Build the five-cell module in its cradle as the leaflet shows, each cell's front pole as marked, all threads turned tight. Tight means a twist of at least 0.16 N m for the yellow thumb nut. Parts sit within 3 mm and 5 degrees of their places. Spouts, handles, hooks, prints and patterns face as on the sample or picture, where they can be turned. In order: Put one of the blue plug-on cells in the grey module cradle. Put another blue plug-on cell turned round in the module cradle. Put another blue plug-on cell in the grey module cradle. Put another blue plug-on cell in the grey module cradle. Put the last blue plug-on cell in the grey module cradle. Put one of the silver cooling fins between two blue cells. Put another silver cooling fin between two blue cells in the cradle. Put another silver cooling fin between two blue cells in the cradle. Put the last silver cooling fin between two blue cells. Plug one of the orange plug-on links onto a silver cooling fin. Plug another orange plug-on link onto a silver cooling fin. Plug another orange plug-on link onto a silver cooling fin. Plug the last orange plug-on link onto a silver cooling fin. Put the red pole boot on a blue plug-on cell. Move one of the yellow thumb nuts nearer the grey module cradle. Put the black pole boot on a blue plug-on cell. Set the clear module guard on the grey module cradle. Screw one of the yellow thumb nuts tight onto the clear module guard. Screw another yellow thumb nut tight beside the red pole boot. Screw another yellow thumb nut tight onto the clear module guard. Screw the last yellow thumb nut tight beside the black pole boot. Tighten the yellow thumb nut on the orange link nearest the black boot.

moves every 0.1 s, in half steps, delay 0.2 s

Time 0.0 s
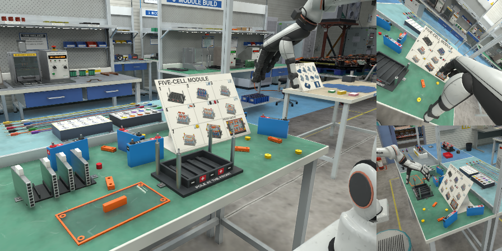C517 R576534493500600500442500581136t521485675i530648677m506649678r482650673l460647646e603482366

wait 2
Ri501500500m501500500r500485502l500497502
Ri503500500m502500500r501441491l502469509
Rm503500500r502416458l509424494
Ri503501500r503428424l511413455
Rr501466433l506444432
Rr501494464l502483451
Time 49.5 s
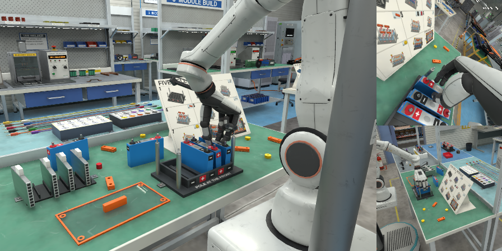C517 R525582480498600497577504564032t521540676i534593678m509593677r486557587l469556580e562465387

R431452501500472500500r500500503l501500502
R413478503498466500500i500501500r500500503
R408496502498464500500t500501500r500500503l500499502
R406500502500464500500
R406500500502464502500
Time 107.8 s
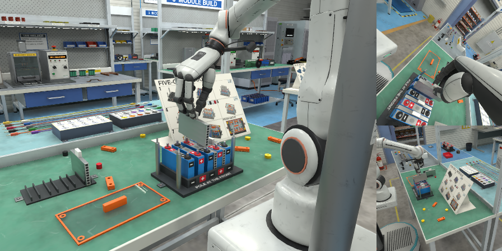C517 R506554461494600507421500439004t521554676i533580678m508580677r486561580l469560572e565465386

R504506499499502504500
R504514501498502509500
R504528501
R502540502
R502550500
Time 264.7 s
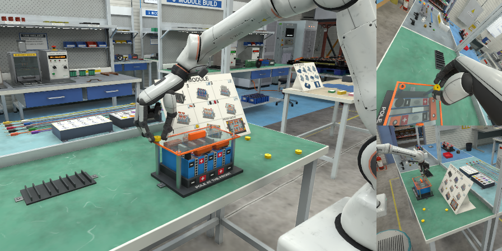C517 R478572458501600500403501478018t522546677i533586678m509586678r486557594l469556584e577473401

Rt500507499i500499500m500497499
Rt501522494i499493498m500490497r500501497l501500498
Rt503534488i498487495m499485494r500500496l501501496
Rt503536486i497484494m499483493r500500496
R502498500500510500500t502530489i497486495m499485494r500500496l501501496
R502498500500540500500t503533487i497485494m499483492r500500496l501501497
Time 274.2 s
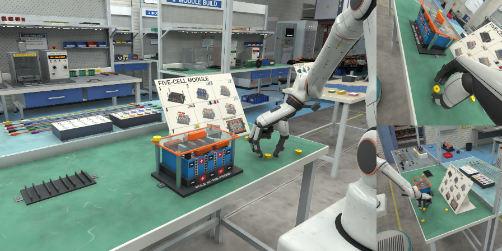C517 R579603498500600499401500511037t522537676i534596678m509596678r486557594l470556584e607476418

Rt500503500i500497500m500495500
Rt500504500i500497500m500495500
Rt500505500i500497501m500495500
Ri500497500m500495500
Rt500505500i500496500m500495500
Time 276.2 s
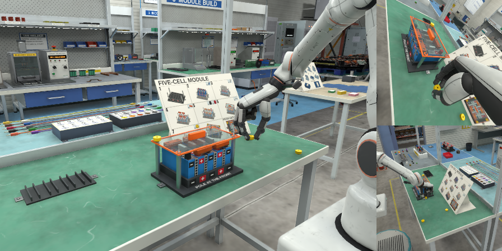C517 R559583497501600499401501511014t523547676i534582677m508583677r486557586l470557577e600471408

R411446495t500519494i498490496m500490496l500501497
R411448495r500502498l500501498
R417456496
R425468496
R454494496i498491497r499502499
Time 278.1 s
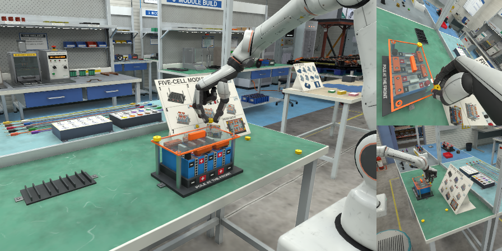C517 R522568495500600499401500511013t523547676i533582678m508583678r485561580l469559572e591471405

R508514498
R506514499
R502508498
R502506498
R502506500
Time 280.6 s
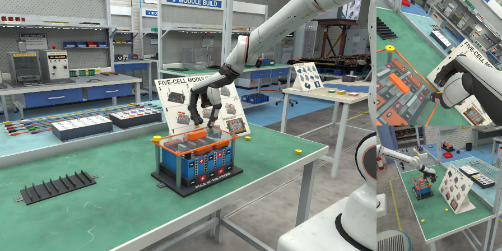C517 R515571495498600501420497560032t524536677i533589678m508590677r486560583l469556575e593468394

R524498536502492502500t492504499r500499507l501500502
R540498522502492502500t489500500r500500503l500500502
R544500496500492500500t492495501r500500503l500500502
R536500478500492500500t496492501l500500502
R521500465500492500500t499492501l501500502
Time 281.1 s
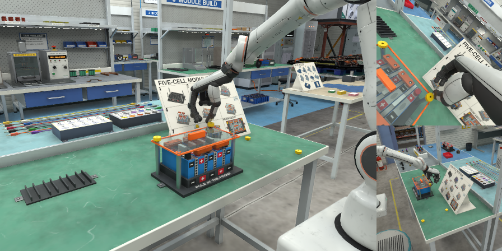C517 R518571503497600502417497555022t519548675i534591678m509591678r486558592l469556581e591470401

R504500460500492500500t501493501l501500503
R484498465500492500500t503495501
R472498473498492500500t505498501
R463498492498494500500t506501500
R465500510500494500500t505505500
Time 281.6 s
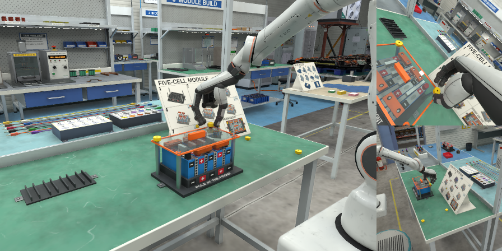C517 R520571494497600502413496548034t516535677i534591678m509591678r486558594l470556584e594468396

R473500526500492500500t503508499
R490498537500492500500t499510499
R513498540500492500500t495509498
R532498534502492502500t492504499
R544500515502492502500t491497500
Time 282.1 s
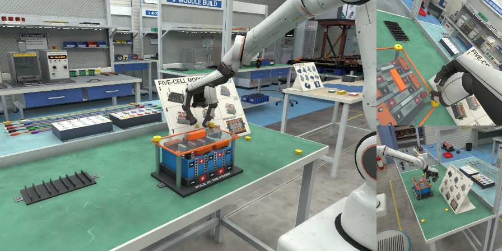C517 R512572498497600501410497543026t528543676i534591678m509591678r486558594l470556584e590470401

R543500491500492500500t494493501
R533500472500492500500t497490502
R516500462500492500500t501490502
R497502458498492500500t504491502
R478500466498494500500t505495502
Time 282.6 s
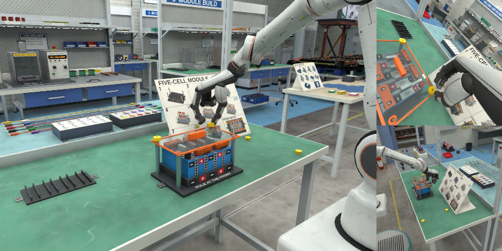C517 R521571498497600502407496536026t515544675i534591678m509591678r486558594l470556584e592470402

R467500481498494498500t506499501
R465500497500492500500t505503500
R469500517500492500500t504506499
R481498533500492500500t500508499
R501498541500492502500t496509499
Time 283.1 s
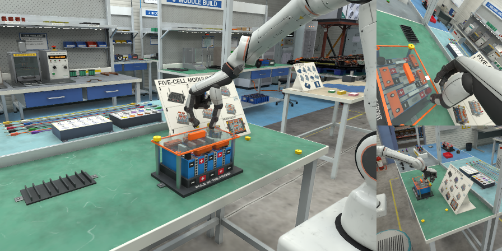C517 R514572493497600501404497529037t524533678i534591678m509591678r486558594l470556584e591469401

R521498538502492502500t491506499
R538498524502492502500t489500500
R546500504500492500500t492494501
R543498482500492500500t495490501
R528500467500492500500t499489502
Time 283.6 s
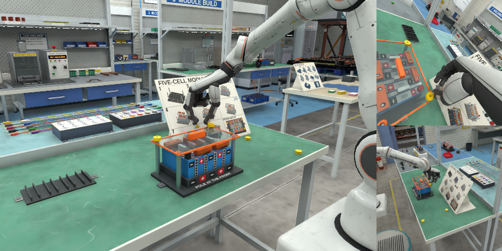C517 R516572500497600500403497522019t520550675i534591678m509591678r486558594l470556584e589473408

R508500459500492500500t503491502
R490500461500492500500t505495501
R475500471498494500500t506499500
R466500487498494500500t506503500
R464498506500492500500t505506499
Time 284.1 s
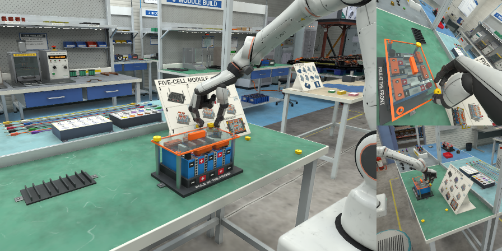C517 R519572492496600501401496515035t517534677i534591678m509591678r486558594l470556584e592470404

R471498525500492500500t502509499
R488498537500492500500t497510498
R509498541500492500500t493508499
R530498534502492502500t490502500
R542500515502492502500t492496501
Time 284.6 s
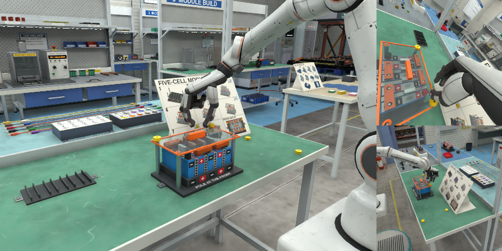C517 R512572496497600499400497508024t528545676i534591678m509591678r486558594l470556584e588473409

R544500495500492500500t493490502
R536500476500492500500t498488502
R521502463500492500500t502489502
R509500459500494498500t506492502
R512500469498496498500t507497501
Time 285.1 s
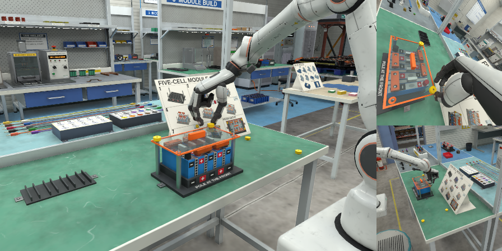C517 R521572497496600500400496501028t514542676i534591678m509591678r486558594l470556584e590474411

R517500486t505502500i500496500m500496500
R513502512499500496500t502504500i500495500m500495500
R502502526500500492500i500495500m500495500
R498502519t500502500i500495500m500500499
Ri500495500m500502500
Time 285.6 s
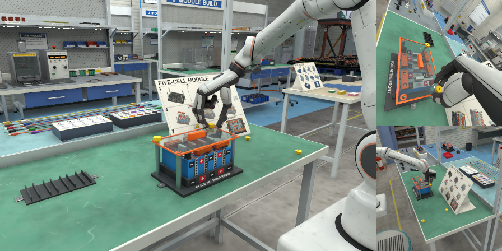C517 R523572493498600500400498498027t521539677i534587678m509589678r486558594l470556584e591472408

Ri500495500
Rt500503499i499498499m500499500
Rt501514497i498494498m500494498r500500498l501500498
R504500499t502528491i497488495m499487495r500500496l501500496
Rt504538485i496481492m499483492r500500496
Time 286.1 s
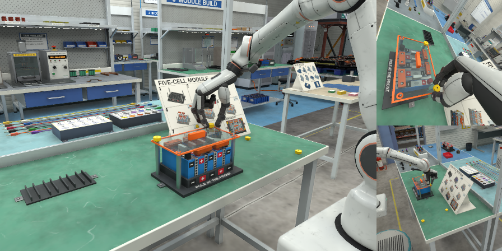C517 R523572495500600500400500498022t522542677i534583678m509588678r486558594l470556584e590473410

Rt504537485i496480492m499486493r500500496l501501496
Rt504536485i496478491m499486493r500500496l501501496
Rr500500496
R500498500500510500500m500486494r500501496l500501497
R500498500500538500500r500501496l500501497
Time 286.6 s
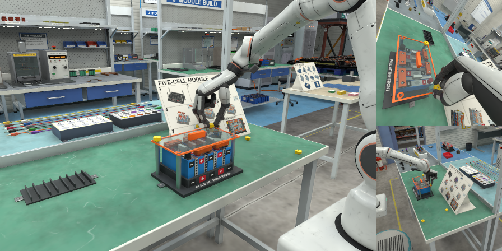C517 R523573495500600500400500498012t522549675i533582678m508582675r486557587l470557578e590473410

R500498500500560500500
R500498498502566500500r500501496l500501497
R502498498502566500500
R502498498502556500500
R502498500502546500500i496479492r499502498l500501499
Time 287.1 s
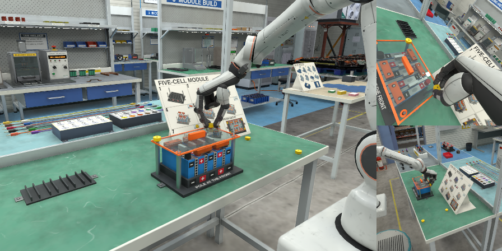C517 R523573495500600498409500541012t522548675i534582678m509582676r486558582l469558574e593469401

R502498500502542498500
R502498500502540498500
R502500500502536500500
R500500500502534500500
R500498500502534498500
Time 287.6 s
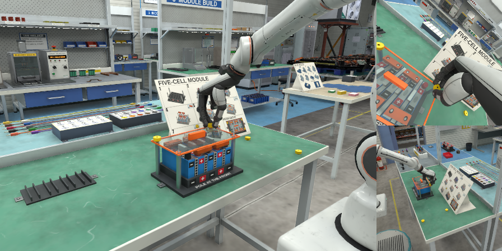C517 R523573495500600499435501576012t521548675i535581678m509582676r486560580l469560572e595467391

R502498500500532498500
R502498500500518500500
hold
Rt505532487i495482492m499488494r500501499
Rt505535485i495480491m499486493
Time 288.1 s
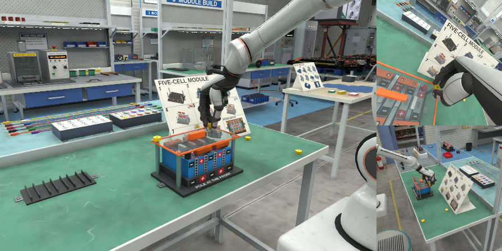C517 R523573495499600500454500589011t521548675i535581678m509582676r486560580l469560572e595466388

R502498500500506498500t505536485
R502498500500520498500
R502498500500534500500t505532487i495482492m499488494
R502498500500538500500t505527490i495485494m500490495
R502498500500544500500t505532487i495482493m500488494
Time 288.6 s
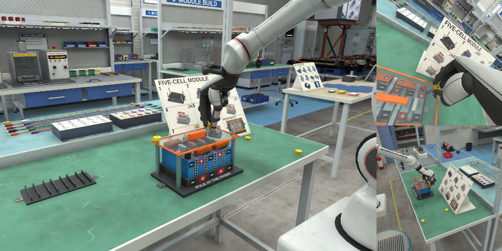C517 R523573495500600499464501593011t521549675i535580677m508582676r486561579l469560572e594466388

R502498500500554500500t506536485i495480491m500486493
R502498500502564498500i495479491
R502498502502570498500
R502498502500564498500
R502498500500536498500
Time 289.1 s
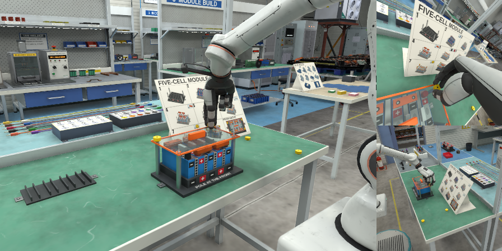C517 R523573495499600500514500599012t521548675i534581678m509582676r486561579l469560572e589467390

R502498500500510498500
hold
hold
R504498501498532500500
R504498501498562500500
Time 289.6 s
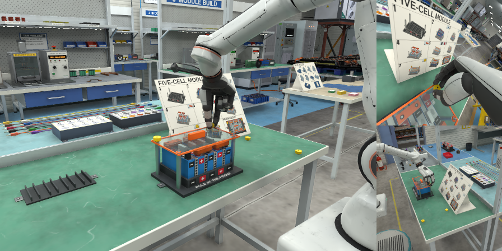C517 R523573495500600500536500593012t521548675i534581678m509582676r486561579l469560572e584469394

R502498500500572500500
R504498499500574500500
R504498499498574498500
R504498499498570498500t510536485
R506498499498544500500
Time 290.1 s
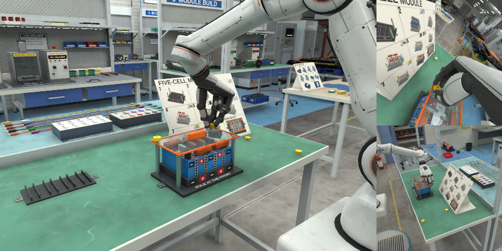C517 R523573495500600501581500559012t518548675i534580677m509583676r486561579l469560572e573475402

Rt513536485m498483492
hold
R505498497
R505498497498504500500t515536485
R505498497498518500500
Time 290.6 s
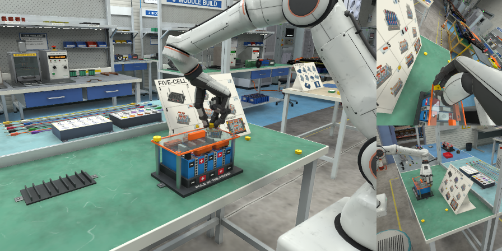C517 R522573495500600501593500537012t516549675i534580677m508584676r486561579l469560572e566481409

R505498497498528500500t512527490i496485494m500487494
R505498497498516500500t504510497i499495498m500495498
R507498496498498500500t499500500i500501500m500501500
R505498497498480500500t500499500
R503496495498470500500t500499500i500502500m500502500
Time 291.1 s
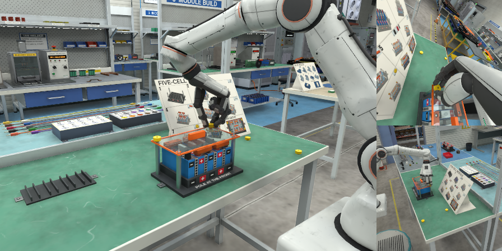C517 R523573495500600501596499526013t516547675i534580677m508584677r486561579l469560572e564483412

R503496495498464500500i500502500m500503500
R503496497498466500500t501496500i500508500m500506501r500499502l500499502
R503498497500480500500t503490500i499515500m500510501
R502498498500492500500t504491501m501508501r500497509l501497507
Rt504495501i499507501r500498506l502496506
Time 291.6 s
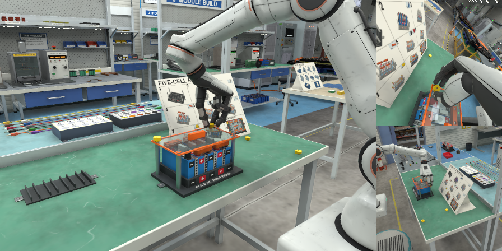C517 R523572495501600500586500551023t517543676i535586677m508590677r486560580l469559573e569478406

Rl501498507
R503496497i500499500r500500503l501499505
R504480501l500501504
R510464508r500500503l501500503
R529468530500498500500r500500503
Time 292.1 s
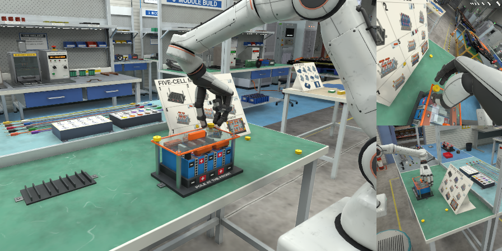C517 R523571495501600500585499553038t521536677i534596678m509596678r486558589l470555582e570477405

R552484552500496500500r500500503
R566504567500494500500r500500503
R571518572500494500500r500499502
R572528574500494500500
R569528573502496502500
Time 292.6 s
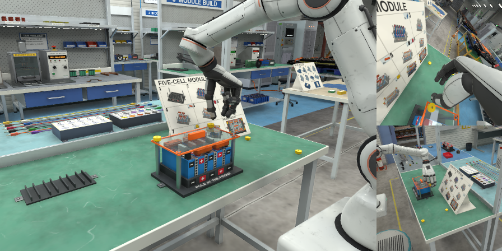C517 R534568508501600499583500556038t521536677i534596678m509596678r486558593l470555584e574477408

R569526573502496502500
R571526572502494500500
R571526572502494500500
R569526573502496502500
R571530572504494501500
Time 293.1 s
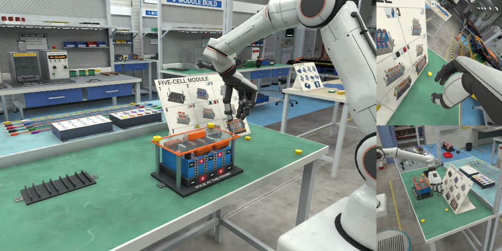C517 R553575528500600498580501560038t521536677i534596678m509596678r486557594l470555584e578480418

R566536569504494499500
R551550554
R534562535502498500500
R518556517
R507538505
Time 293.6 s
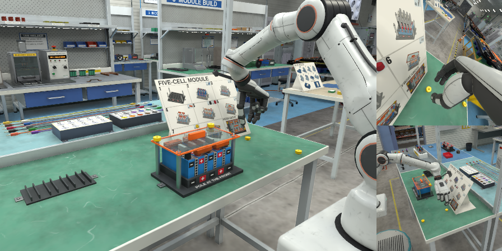C517 R569587547500600498577501563038t521536677i534596678m509596678r486557594l470555584e582488430

R500518498
hold
hold
hold
hold
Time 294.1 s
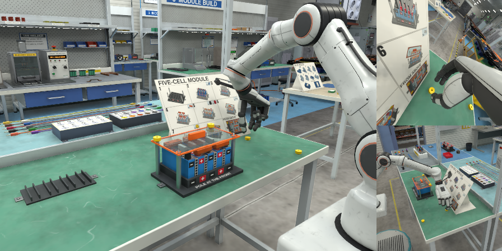C517 R570594548500600499577501564038t521536677i534596678m509596678r486557594l470555584e581491433

hold
hold
R500498498
hold
R500498498
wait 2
R502512498
R502524500
R500534500502502500500
R500534500
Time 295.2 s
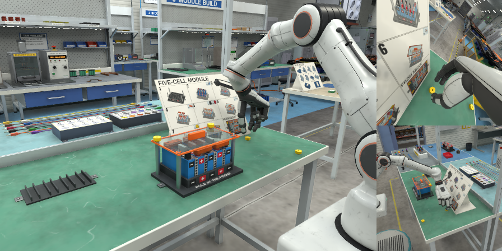C517 R570596548500600499577501564038t521536677i534596678m509596678r486557594l470555584e581491433

R500528498
R502518498t500503500i500498500m500498500
R502510498t500505500i500496500m500495500
R502508498i500496500
Rt500504500i500496500m500495500
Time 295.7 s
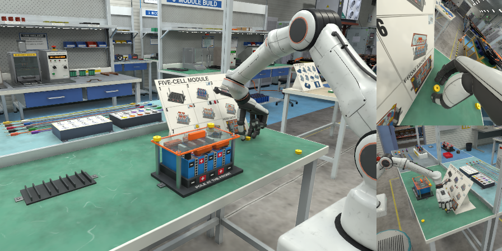C517 R570604548500600500578500563036t521538677i534595678m509595678r486557594l470555584e580494436

Rt500504500i500496500m500495500
Rt500504500i500496500m500495500
R502502500500500500500t500505500i500496500m500495500
Rt500505500i500496500m500495500
Rt500506500i500496500m500495500
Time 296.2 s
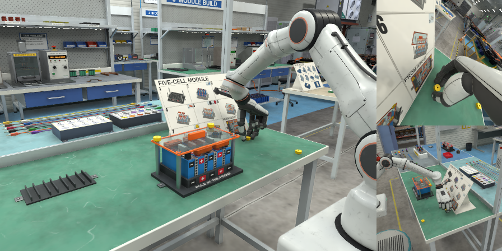C517 R570604548500600500578500563024t521542677i534588678m509587678r486557594l470555584e580494436

Rt500506500i500495500m500495500
Rt500502499i500495500m500500499
Ri500495500m500501499
Rt500505499i499500500m500499499
R501500496t501512498i499498499m500494499r500500499l500500499
